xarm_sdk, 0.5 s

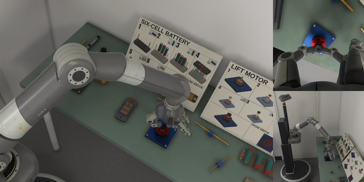R 575 -395 874, 0 0 -100, 47 -88 0, 19, tips 0 -22 159, 30 109 170, 0 20 161, -30 109 170. Camera -72 -502 1984, 54 22 -81, 50 -86 10
arm.set_servo_cartesian([575.5, -394.5, 873.8, 179.9, 0.1, 28.1])
arm.set_gripper_position(104)
arm.move_thumb(0.0, -22.2, 158.6)
arm.move_index(30.3, 108.6, 169.9)
arm.move_middle(0.0, 19.7, 160.7)
arm.move_ring(-30.3, 108.6, 169.9)

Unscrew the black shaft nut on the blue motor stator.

arm.set_servo_cartesian([574.8, -394.0, 872.6, 179.8, 0.3, 88.4])
arm.set_gripper_position(22)
arm.move_thumb(0.0, -2.3, 146.0)
arm.move_index(30.3, 108.9, 169.9)
arm.move_middle(0.0, -11.8, 139.1)
arm.move_ring(-30.3, 108.9, 169.9)
